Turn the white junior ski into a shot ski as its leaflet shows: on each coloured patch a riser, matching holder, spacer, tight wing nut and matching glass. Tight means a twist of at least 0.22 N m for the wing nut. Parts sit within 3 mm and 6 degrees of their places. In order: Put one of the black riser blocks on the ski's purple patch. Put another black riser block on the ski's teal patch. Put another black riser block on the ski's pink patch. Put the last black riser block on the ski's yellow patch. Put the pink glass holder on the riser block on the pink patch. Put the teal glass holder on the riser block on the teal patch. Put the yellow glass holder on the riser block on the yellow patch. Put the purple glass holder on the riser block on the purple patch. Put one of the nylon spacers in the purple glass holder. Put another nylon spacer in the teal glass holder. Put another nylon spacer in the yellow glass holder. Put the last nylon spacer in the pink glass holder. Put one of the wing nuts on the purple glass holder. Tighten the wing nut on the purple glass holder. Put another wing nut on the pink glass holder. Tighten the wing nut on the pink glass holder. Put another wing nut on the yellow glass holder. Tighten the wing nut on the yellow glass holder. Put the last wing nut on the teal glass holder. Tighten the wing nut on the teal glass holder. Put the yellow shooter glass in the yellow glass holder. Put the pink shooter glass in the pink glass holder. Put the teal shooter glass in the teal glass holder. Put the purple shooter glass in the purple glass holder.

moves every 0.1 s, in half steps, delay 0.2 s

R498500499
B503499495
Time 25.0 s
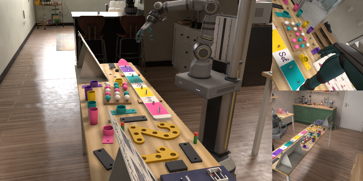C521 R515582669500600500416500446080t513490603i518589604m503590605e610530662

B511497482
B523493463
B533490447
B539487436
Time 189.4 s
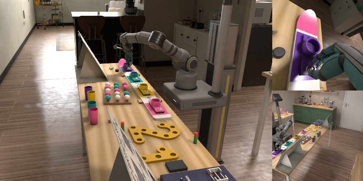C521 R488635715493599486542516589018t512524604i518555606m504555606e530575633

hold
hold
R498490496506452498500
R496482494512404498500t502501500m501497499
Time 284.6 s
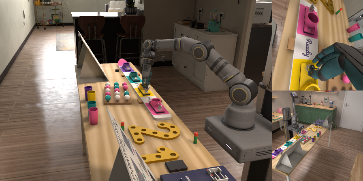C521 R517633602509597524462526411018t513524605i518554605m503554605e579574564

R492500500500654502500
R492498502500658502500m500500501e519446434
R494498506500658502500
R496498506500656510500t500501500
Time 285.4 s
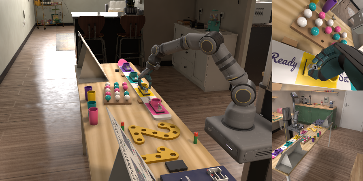C521 R516636601522597493407523530018t512524605i518554605m504556606e584560547

R500496506510658508500
R500494508506660502500
R500494508500660500500
R504498508486658504500
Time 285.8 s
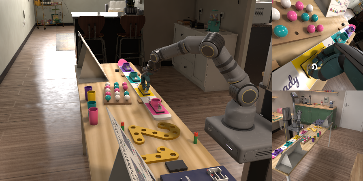C521 R516636602505599488462513592018t512524605i518554605m504555605e578562531

R506502506476646510500m499498499
R506504504478604510500t501500500
R504502502484558506500
Rm500498500
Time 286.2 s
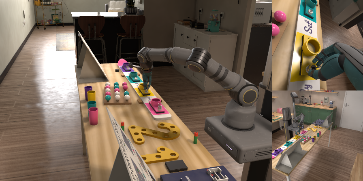C521 R516635603490598485546518587018t512524605i518554605m504555605e565577531

Rt502501500
hold
Rt502501499
hold
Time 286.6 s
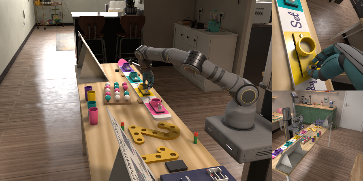C521 R516635604484597482566524571018t512523605i518554605m503555605e564580536

R498500500502498500500t501501499
R496492498510466496500e504492470
R494482496520424490500
R494472494524388490500
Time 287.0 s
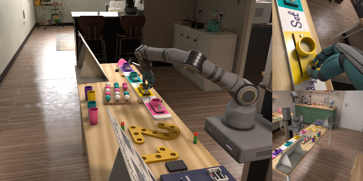C521 R516635604484597482566524571018t513523604i518554605m503554605e564580536

R494468492520368492500t500501500m500501500
R498472492514362496500t499500501
R498478492506360498500
R500488494502360500500
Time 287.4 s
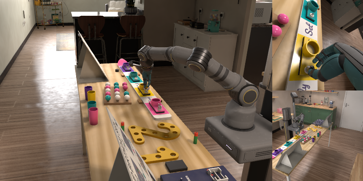C521 R515632603496599487524514596016t513524604i518554605m503553605e568573527

R500494496498360500500
R500496496492362492500
R498496498486364484500
R498496496486364478500
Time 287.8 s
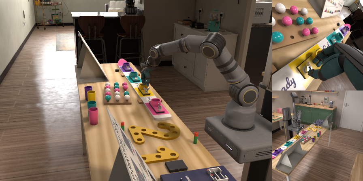C521 R516630602507599490448512585017t513524605i518554605m503554605e582559533

R498500496490362480500
R502500496494360488500
R504500496496360494500
R506500498496358498500
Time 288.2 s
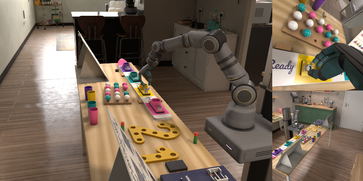C521 R516630601524597496406524525017t513524605i518554605m503554605e585559547

R508500498498358500500
R508504500498358500500
R508510502498362500500
R506524502498394500500
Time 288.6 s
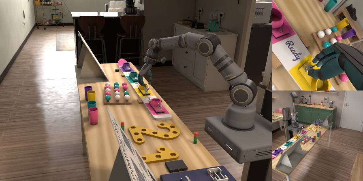C521 R517630601523596514417527451017t513524605i518554605m503554605e582566557

R504538500498440500500
R500536498500512500500e494498492
R496524498500574500500
R494508498500618500500
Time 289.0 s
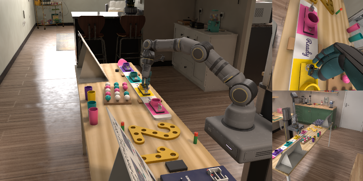C521 R517633602510597524463526411017t513524605i518554605m503554605e578575564

R494502500500636500500
R492498502500640500500
R492498504500640500500
R494498506500640504500
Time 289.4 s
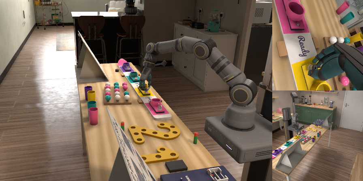C521 R517636601520597516425526439018t512524605i518554605m503555605e580569559

R496498506502640508500
R498496506506638518500m500499500
R500496504510636524500
R502496504514636524500e487490400
